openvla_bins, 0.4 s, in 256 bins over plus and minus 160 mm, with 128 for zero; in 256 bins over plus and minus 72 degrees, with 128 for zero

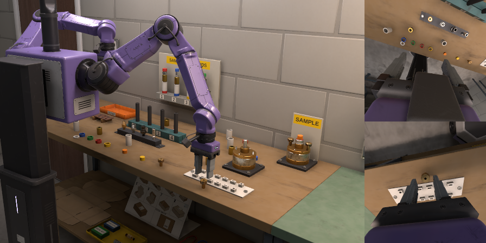R 78 182 1380, -3 96 29, -76 -21 62, 41. L -340 -207 1776, -2 95 30, 85 17 -50, 94. Base. Camera 646, 2 -95 -30

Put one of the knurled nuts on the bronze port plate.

128 148 135 128 128 128 110 128 128 128 128 128 128 255 128 128 128
